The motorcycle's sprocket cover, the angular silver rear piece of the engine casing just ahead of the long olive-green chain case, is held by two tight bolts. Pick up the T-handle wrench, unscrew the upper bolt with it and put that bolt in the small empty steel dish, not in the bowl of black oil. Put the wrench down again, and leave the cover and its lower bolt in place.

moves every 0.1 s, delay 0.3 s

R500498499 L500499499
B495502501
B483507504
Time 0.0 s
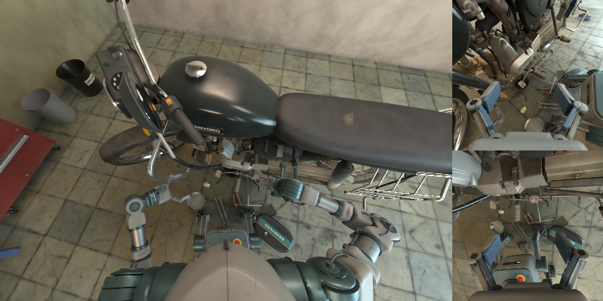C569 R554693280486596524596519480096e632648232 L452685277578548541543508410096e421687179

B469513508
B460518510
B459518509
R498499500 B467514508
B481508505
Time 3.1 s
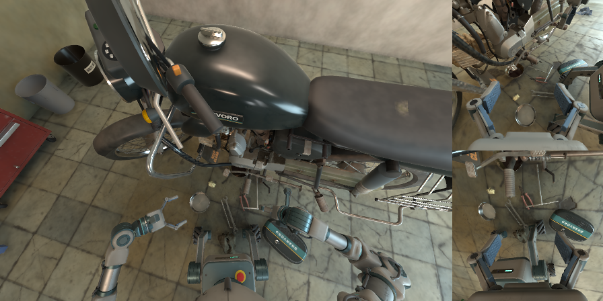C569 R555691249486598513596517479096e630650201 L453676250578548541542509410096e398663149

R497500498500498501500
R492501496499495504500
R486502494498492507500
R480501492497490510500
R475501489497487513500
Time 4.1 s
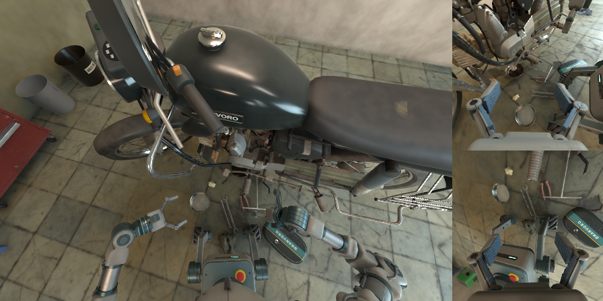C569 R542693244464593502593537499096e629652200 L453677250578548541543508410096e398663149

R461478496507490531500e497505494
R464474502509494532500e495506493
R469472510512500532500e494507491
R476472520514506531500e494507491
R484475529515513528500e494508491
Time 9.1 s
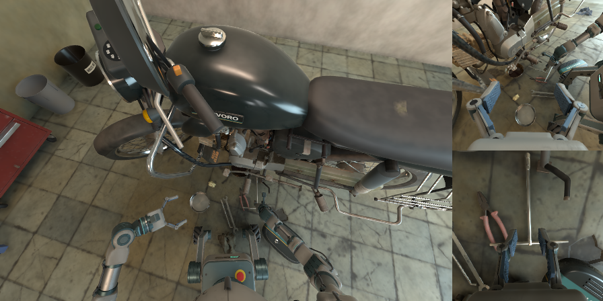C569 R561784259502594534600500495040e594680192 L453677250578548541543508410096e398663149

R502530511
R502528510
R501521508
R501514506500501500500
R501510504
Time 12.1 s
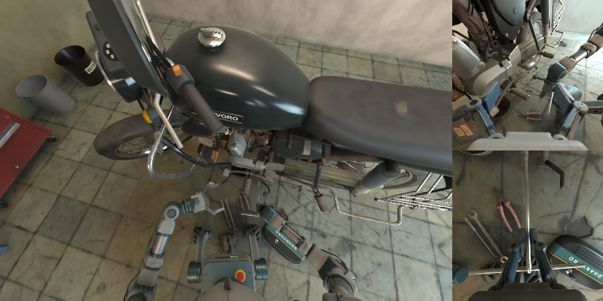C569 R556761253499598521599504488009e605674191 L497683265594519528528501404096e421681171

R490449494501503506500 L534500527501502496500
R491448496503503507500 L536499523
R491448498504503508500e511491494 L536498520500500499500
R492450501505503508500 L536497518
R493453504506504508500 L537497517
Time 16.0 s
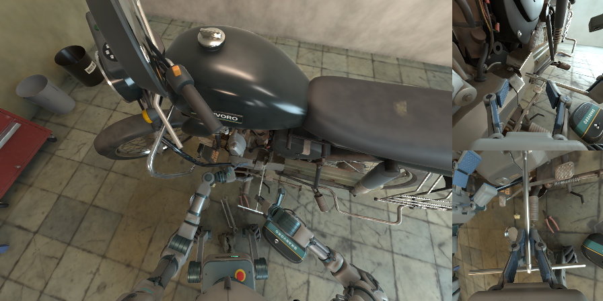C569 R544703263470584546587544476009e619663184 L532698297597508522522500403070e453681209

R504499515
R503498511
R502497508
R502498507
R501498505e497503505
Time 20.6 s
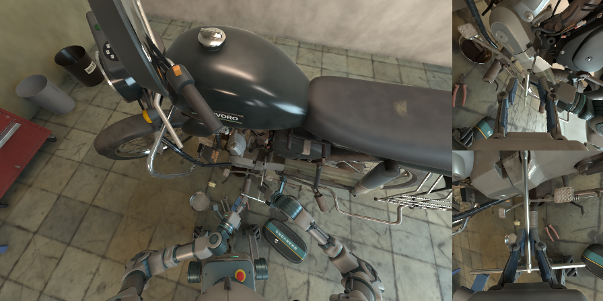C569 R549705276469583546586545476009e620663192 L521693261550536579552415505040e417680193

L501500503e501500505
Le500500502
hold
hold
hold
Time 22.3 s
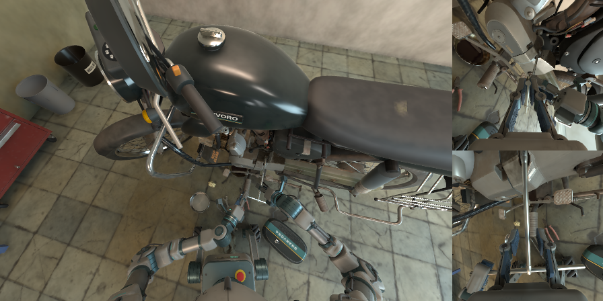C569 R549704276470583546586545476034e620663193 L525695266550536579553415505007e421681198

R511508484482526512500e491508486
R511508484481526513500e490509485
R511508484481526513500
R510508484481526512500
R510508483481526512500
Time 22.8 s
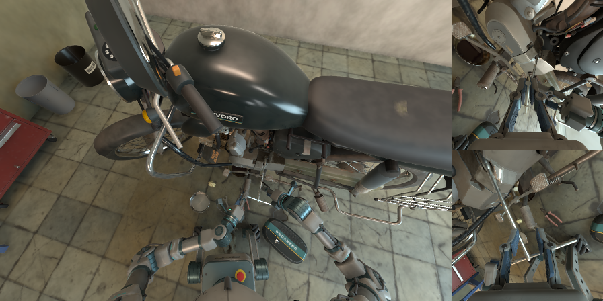C569 R555703270469588537565547440034e621662187 L524695267550536579553415505007e421681198

R510508483481526512500
R511507484482526512500e489506483
R510508485482526512500e487507483
R506510486484523511500e487507486
R502514490487519509500
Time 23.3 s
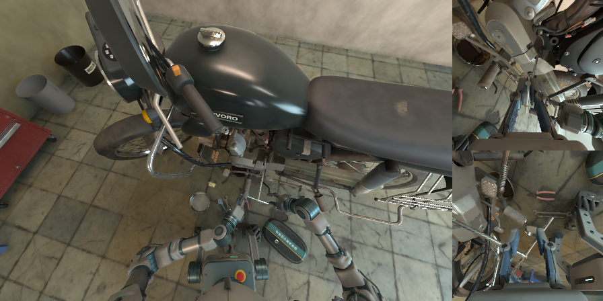C569 R562709261462590521514528405034e617664178 L524695267550536579553415505007e421681198

R494521496492511505500
R485527502
R482530504500500500500
R483527504500500500466
R490515502
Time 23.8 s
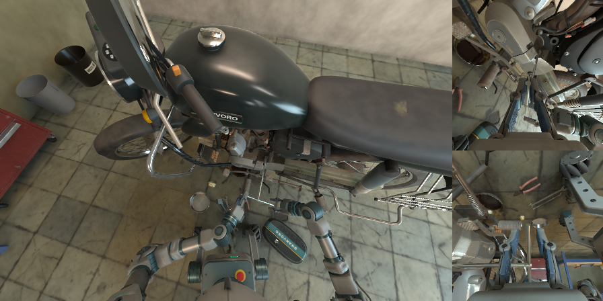C569 R564717255452587514474501403034e610668170 L524695267550536579553415505007e421681198

R497503500
hold
hold
hold
hold
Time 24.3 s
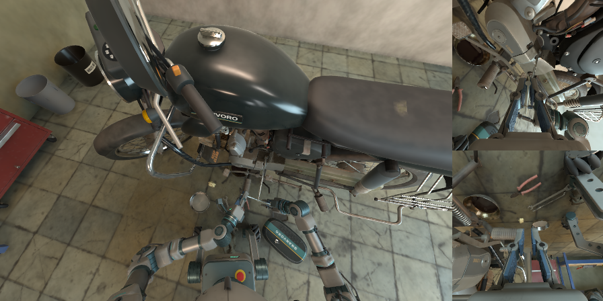C569 R557729257451586513474500404003e605673173 L524695267550536579553415505007e421681198

hold
R503492499 L498500500498499497500
R506486499e503498498 L497503501497498495500
R506487498 L496505501498498496500
R503492498 L496507501498498497500
R502494499 L495508501
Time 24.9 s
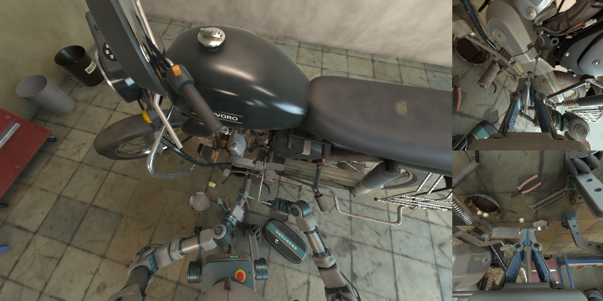C569 R558727257452586513474500404000e605672172 L524696267551536578550414507007e421681198

R502493499 L495509502
R503492499500500499500 L495511502499499501500
R503490499 L494513502498498501500
R504489499500500499500 L494515502497497499500
R504488499500500498500 L493517502496496498500
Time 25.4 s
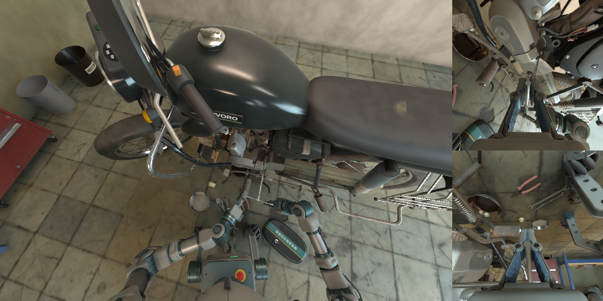C569 R559725256452587513474500404000e606672172 L523698267552534578545411509007e420681196

R504486499500500497500 L493519503494495496500
R505484499501500497500 L492521503493495494500
R505483499501500497500 L493521503492494493500
R504482499500500497500 L494521502492494493500
R504482499500500496500 L495521502492494493500
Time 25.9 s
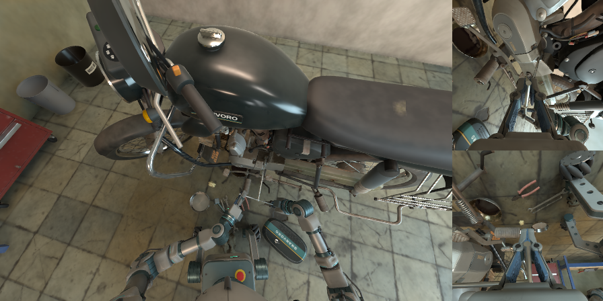C569 R560723256456589511473499404000e607671174 L523700268552533578538408514007e421682193

R503482499500500496500 L495520502492494493500
R502483499499499496500 L496519501492494494500e507502494
R501483500499499495500 L497518501492494494500
R501483500500500495500 L498516500493495493500
R501484500499500495500 L500515500493495493500
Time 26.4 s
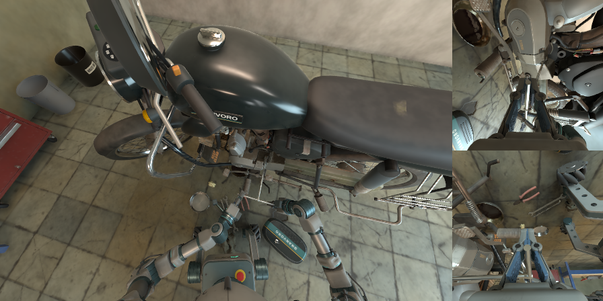C569 R562719256464593510473500404000e609670175 L522705268552534578519406528007e423683187

R501485500498500494500 L501513499493495493500
R500486501498500494500 L501512499493495493500e514502487
R499486501498500494500 L501512498492495492500e518502483
R499487501498500494500 L502512498492495492500e521501481
R498487501498500494500 L502512498493495492500e522501482
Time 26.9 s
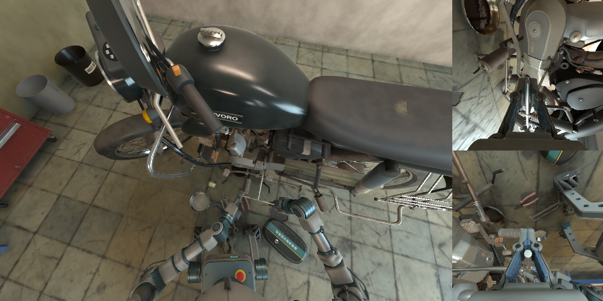C569 R563712255474596507474500403000e611669179 L522712268552534579497409542007e428684180

R498487501499500493500 L502511498493495492500e519500486
R497488501498500494500 L503510497493495492500e516500491
R496488501498500495500e500500518 L503508497494496493500e513499494
R497492501499500496500e505497516 L502506497496497496500e509500496
R498495500499500497500e506496512 L501503498497498498500e505500499
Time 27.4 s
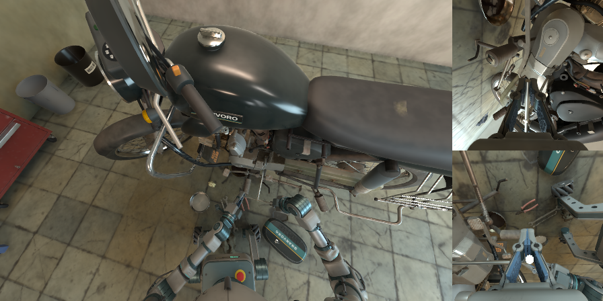C569 R562706255486599505474501403000e611670186 L524717268551535579474419553007e439685169

R499496500 L500502498
hold
hold
hold
R512497496500500500534e519485497
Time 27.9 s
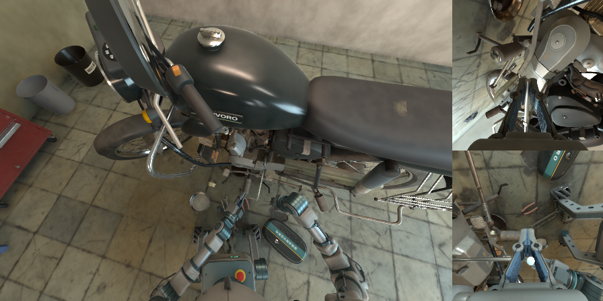C569 R561704256491600503474500403000e612669192 L525720268551535578465425556007e443684167

R525496494e532475492
R528495498502496501500
R524496506504489502500
R517496520507480502500
R509496530511472503500
R498496529512468504500
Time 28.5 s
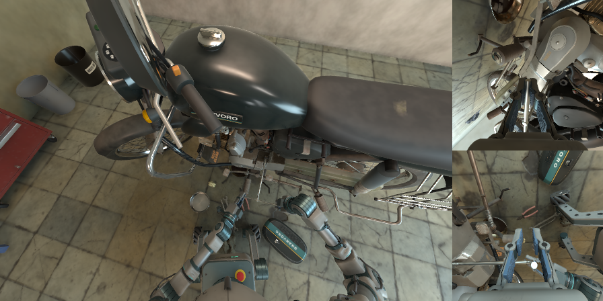C569 R569703255490599504476501403029e622661189 L525720267551536578467424556007e443684167

R488496523513468504500
R481496517513468504500e499500510
R478496514513468504500e497502510
R476497513513468505500e497502511
R475497512513467505500e496503513
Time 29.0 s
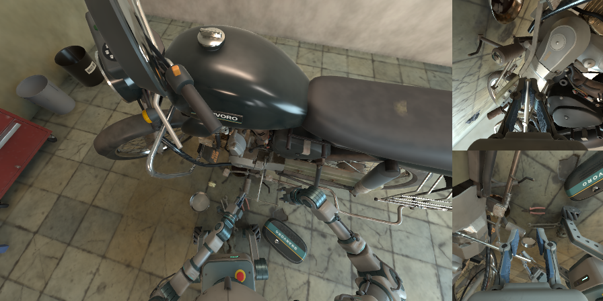C569 R572702268479597514526520405034e628654194 L525720267550536578467424556007e443684167

R476497512512467504500e494504515
R476497512512469504500
R476501511511473504500
R478508509509478503500
R479517507506487502500
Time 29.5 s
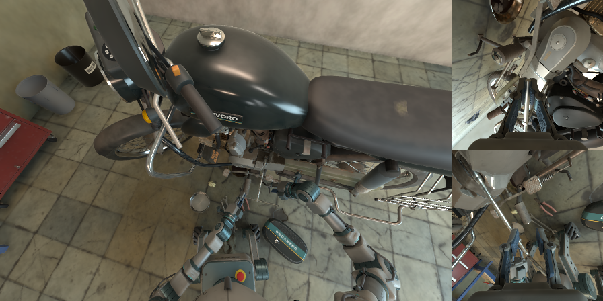C569 R559701275461590517572541445034e626655201 L525720267550536578467424556007e443684167

R481526506502495501500
R481530504
R482528504501500499466
R490516502501501499500
R497504500
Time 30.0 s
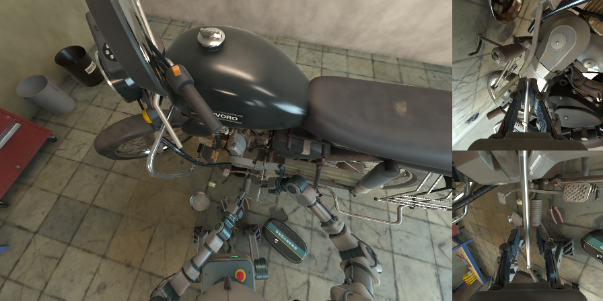C569 R548709281451586513583551477034e619661208 L525720267550536578467424556007e443684167

hold
R500498499500500500500
hold
R500497499
R502493499
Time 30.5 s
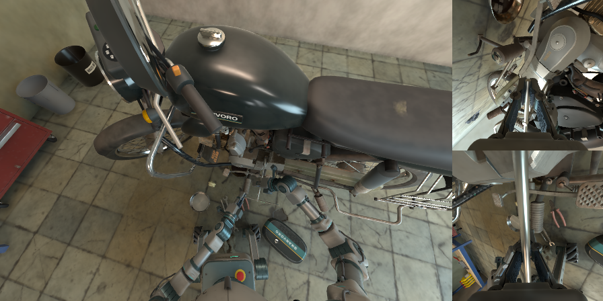C569 R543717282452586513583550477000e614665209 L525720267550536578467424556007e443684167

R504490498
R503492499
hold
hold
hold
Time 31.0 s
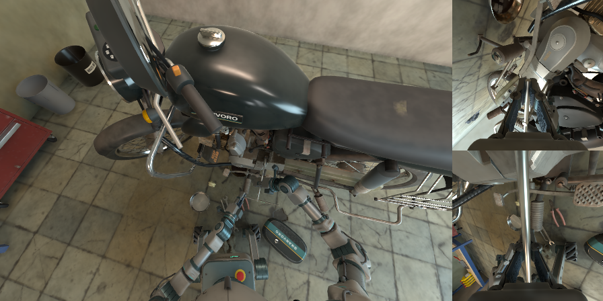C569 R544715282452586513583550477000e615664208 L525720267550536578467424556007e443684167

hold
L500498499500500499517
hold
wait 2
L498498498
L492494489
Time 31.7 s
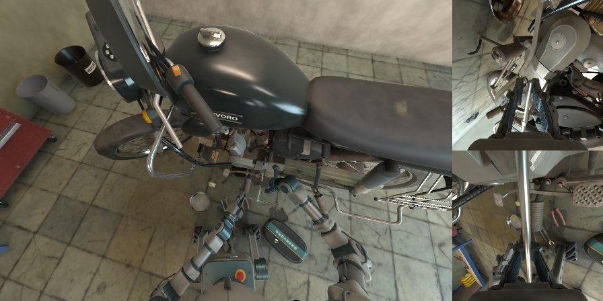C569 R544715282452586513583550477000e615664208 L525720267551536578466425556023e443684167

L487488479501500501476
L491481479503502504500
L499476484504503507500
L507471490506504511500
L513468494508506513500
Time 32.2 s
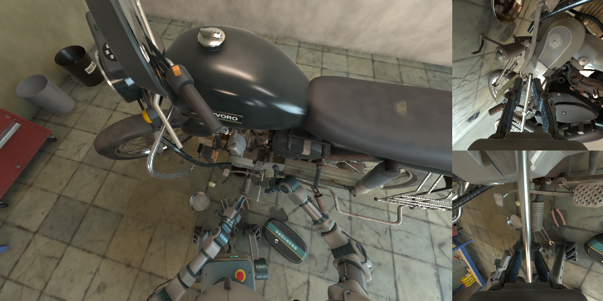C569 R544715282451586513583550477000e615664208 L521717261550536578468424556015e440683162

L515472499509507514500
L515480504509506515500
L514493512508506515500e505506531
L512505517508506514500e504506534
L507515512508507514500e501503524
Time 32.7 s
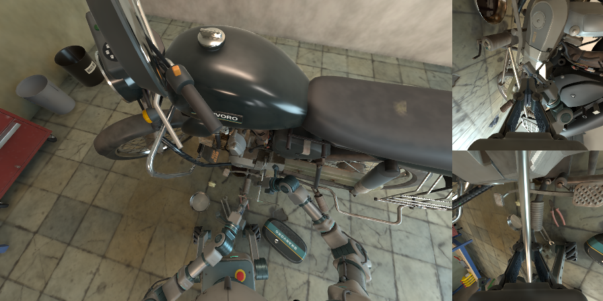C569 R544715282452586513583550477000e615664208 L527703258549537579492412547000e436683165

L504520503508507514500e500501513
L510528496508506514500e509501506
L521534492508506515500e521501503
L534525489508506515500e531501504
L542509487508506514500e536500506
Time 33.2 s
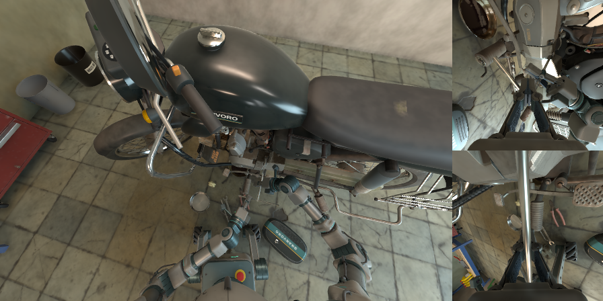C569 R544715282452587513583550477000e615663208 L532709263548538579522408531000e438685177

R498497499 L542491486507506514500e533499507
L536474488506506512500e528497507
L523461492503504507500e517498505
L508453498e507499504
L490455503e493501504
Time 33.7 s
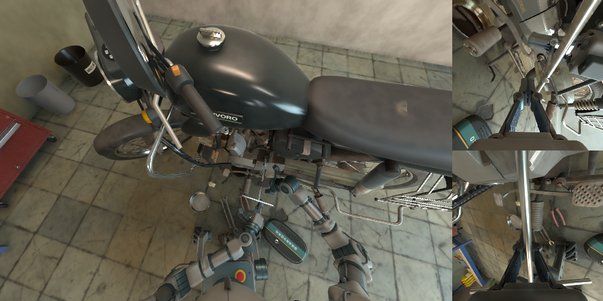C569 R544715281451586513583550477000e615663208 L551715257545539580550415514000e453685178

L474461507e481502506
L462477511501500499500e469503507
L456493513e462502506
L457512512e462500503
L465527509e468499500
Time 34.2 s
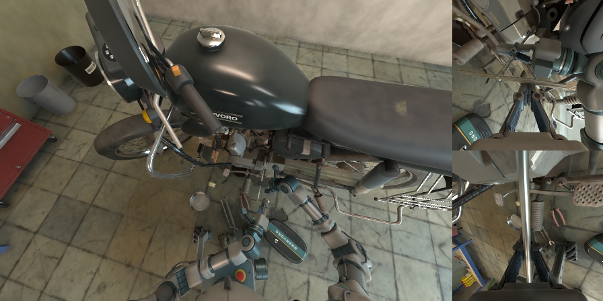C569 R544715282451586513583550477000e615664208 L548694258546540580554416511000e453685180

L480539505e484499496
L495545500e502500492
L514540494e520501491
L529532490e534501493
L539516487e540499495
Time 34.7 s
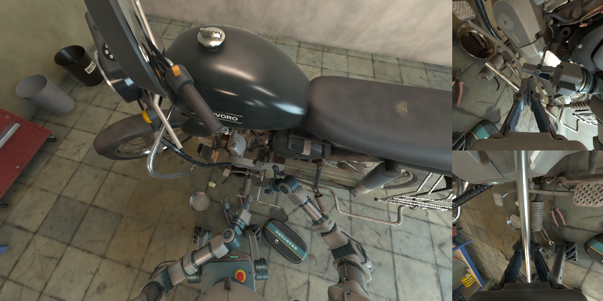C569 R544715281452587513584550477000e615664208 L532707263546539580553416511000e437685180

L544499485e540498497
L540479488e534497499
L530465491499500500500e525497500
L513455496e511498501
L497453500e499500503
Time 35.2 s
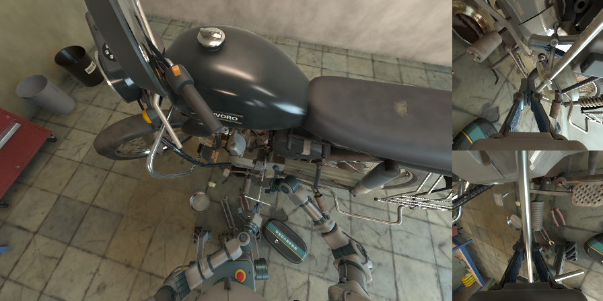C569 R544715281451586513583550477000e615663208 L550716257546539580553416510000e453685176

L479459506e485503505
L466469510e473504507
L458486512e465503507
L456503513501500500500e460501506
L462522510e465500502
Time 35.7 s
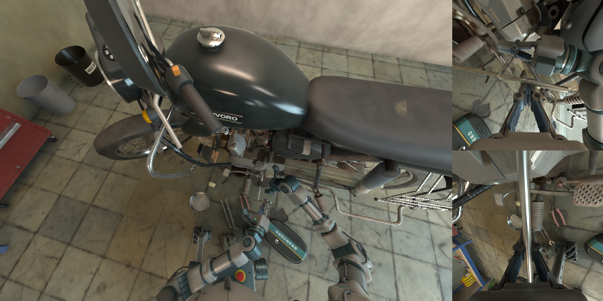C569 R544715281451586513583550477000e615663208 L549695257545540580553416512000e456685176

L473535507e477499497
L490542502e496500493
L507543496e513500492
L524535491e530500492
L536523488e539499493
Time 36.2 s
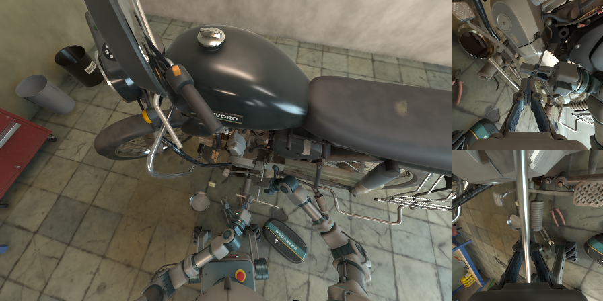C569 R544715281452587513583550477000e615664208 L531705263546540580553416511000e439685177

L543505486e541498496
L543487486e537496498
L534469490e527496500
L521458494e517497501
L503454499e503500502
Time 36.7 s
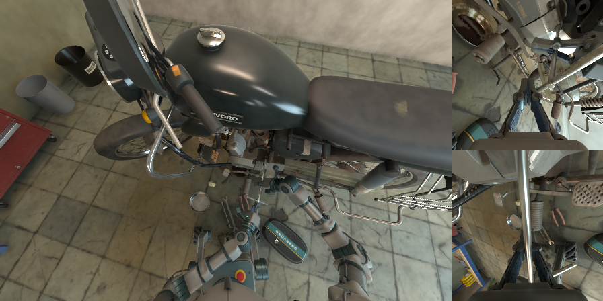C569 R544715281451586513583550477000e615663208 L548717257546539580553416511000e453685172

L486454504e491502504
L471465508e478504507
L460479512
L456498513
L458515512
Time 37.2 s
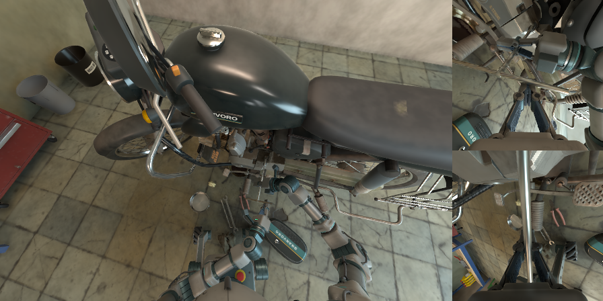C569 R544715281451586513583550477000e615663208 L551696257546540580553416511000e459684172

L469530508
L483540504e487499497
L501544498e506500494
L518540493e524499491
L532527489e537498492
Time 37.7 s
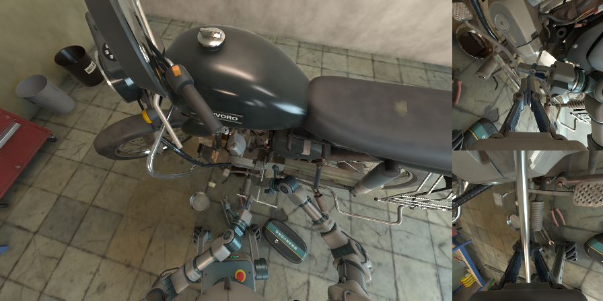C569 R544715281452587513584550477000e615664208 L532703262546540580553416511000e442685173

L541512486e542496494
L544493485e539495496
L539476488e531495499
L525462492e519497500
L511453497e508499501
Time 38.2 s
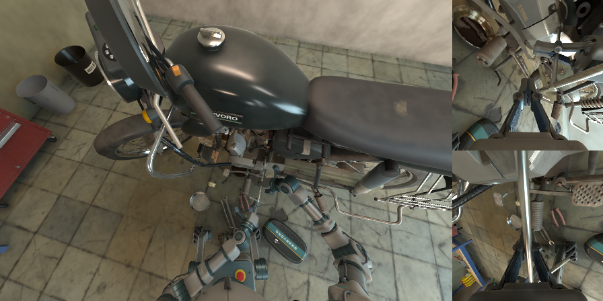C569 R544715281451586513583550477000e615663208 L546718258545539580554416511000e454684169

L492454503e495502504
L476460507e483504507
L464474510e471506508
L459487512e467505508
L472495508e477503506
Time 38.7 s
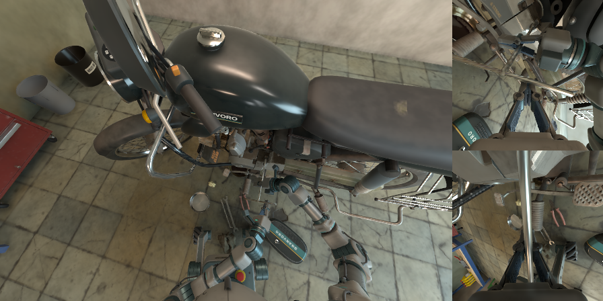C569 R544715281451586513583550477000e615663208 L552697256545540580554416511000e462683168

L490497503
hold
hold
hold
hold
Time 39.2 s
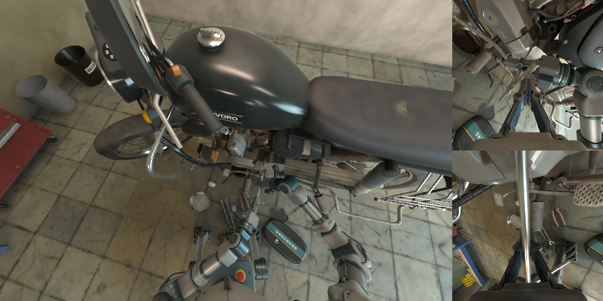C569 R544715281452586513583550477000e615664208 L539693260546540580553416511000e450685170

L485513503
L472528507
L478539505
L493544500
L512541494e519499492
L527533490e534497491
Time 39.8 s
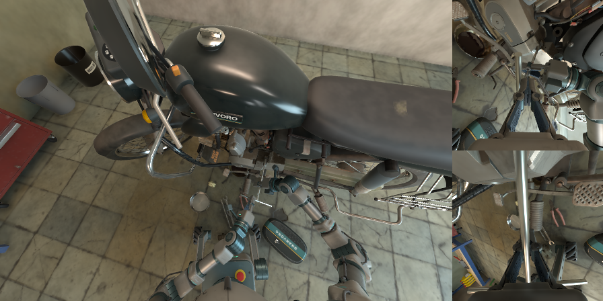C569 R544715281452586513583550477000e615664208 L533699262546540580553416511000e444685170

L538518488e542495492
L544502485e542493495
L541482487e533494499
L533466490e517498509
L517456496e503502512
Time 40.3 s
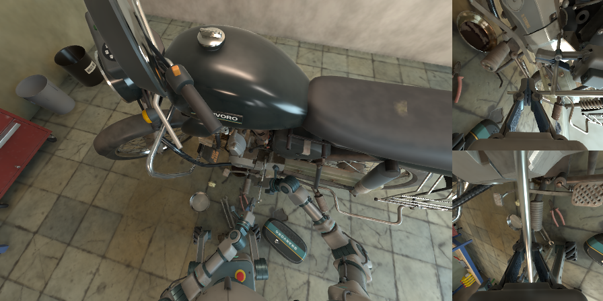C569 R544715281451586513583550477000e615663208 L542718259546539580553416511000e456683165

L499453501e496503508
L481458505e485504506
L468467509e475506508
L459484511e467506508
L456501513e462505507
